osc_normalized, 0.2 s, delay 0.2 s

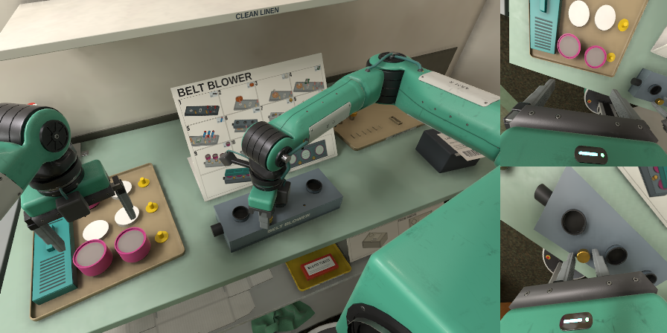R 420 75 65, -1 0 -100, 65 -76 0, 34. L 491 389 187, 0 0 -100, 0 -100 0, 110. Base. Camera 96 294 610, 62 -35 -70, -52 -85 -4

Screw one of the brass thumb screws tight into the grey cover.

[-0.003, -0.003, 0.003, 0.003, -0.001, 0.663, 0.38, 0.000, 0.000, 0.000, 0.000, 0.000, 0.000, -1.00, 0.000, 0.000, 0.000]
